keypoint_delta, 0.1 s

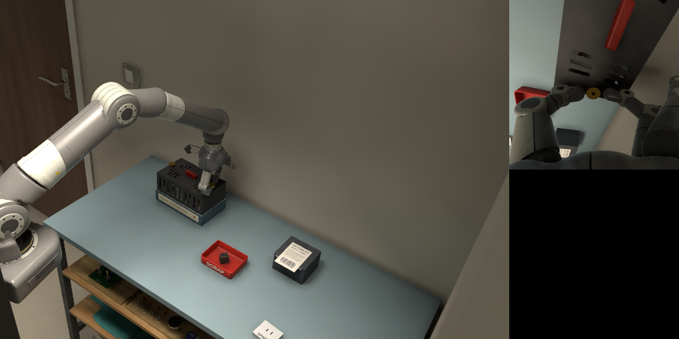R -48 1132 1461, 2 100 5, 36 -6 93, 30, tips 0 -28 158, 30 124 157, 0 26 160, -30 124 157. Base. Camera 1272, 5 58 81, 100 -9 0

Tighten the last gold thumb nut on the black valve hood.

R500500500501500504498501496t500500500i500500500m500499500r500500500 B500500500
